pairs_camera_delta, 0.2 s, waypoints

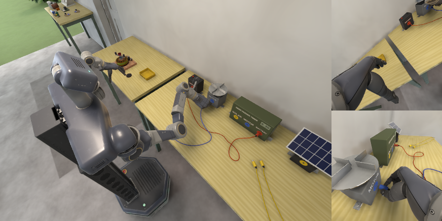R 304 -53 1128, 57 18 80, 60 57 -56, 2, tips 18 35 124, 16 59 126, 7 45 63, -10 43 56, -22 42 51. L -349 -237 1151, 12 63 77, -78 53 -32, 96, tips 15 12 123, 21 -106 124, 4 -106 125, -13 -107 122, -28 -104 102. Base. Camera 925, -12 -63 -77

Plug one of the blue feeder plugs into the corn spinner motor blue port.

R: position x=+0 y=+0 z=+0 rotation rx=+0.0 ry=-0.2 rz=-0.3 grip=-2 thumb thumb_x=+1 thumb_y=+10 thumb_z=-3 index index_x=+2 index_y=-10 index_z=-3 middle middle_x=+0 middle_y=+0 middle_z=+0 ring ring_x=+0 ring_y=+0 ring_z=+0 little little_x=+1 little_y=-1 little_z=+1 | L: position x=+0 y=+0 z=+0 rotation rx=+0.1 ry=+0.0 rz=+0.0 | base forward=+0 left=+0 turn_left=+0.0
